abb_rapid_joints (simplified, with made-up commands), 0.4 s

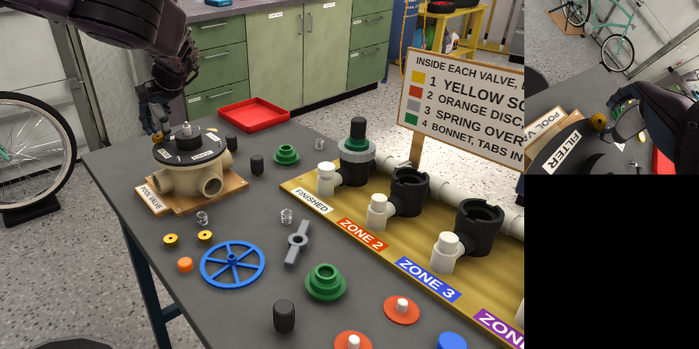R joints 62 55 -95 94 106 -40 -62, 429 -156 115, 0 0 -100, 10 99 0, 39, tips 11 12 104, 20 64 105, 6 64 105, -8 33 55, -18 33 50. Torso joints 821. Base. Camera -16 -810 471, 65 54 -53, 62 -78 -5
MoveAbsJ [62.1,54.5,-94.7,94.3,106.4,-40.0,-62.3], v10, fine, tool0;
g_MoveTo 39.5;
Set_thumb [11.2,12.0,104.3];
Set_index [20.0,64.0,105.4];
Set_middle [5.5,64.1,105.5];
Set_ring [-8.1,33.4,55.0];
Set_little [-18.1,33.1,49.7];
Set_torso [820.9];
Set_base [0.0,0.0,0.0];

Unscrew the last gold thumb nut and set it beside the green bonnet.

MoveAbsJ [64.1,53.6,-98.8,98.8,101.8,-36.1,-55.2], v80, fine, tool0;
g_MoveTo 35.3;
Set_thumb [13.3,17.0,105.1];
Set_index [19.9,63.9,105.4];
Set_middle [5.5,63.9,105.4];
Set_ring [-8.1,33.4,55.1];
Set_little [-17.8,33.1,48.9];
Set_base [0.1,0.1,0.0];
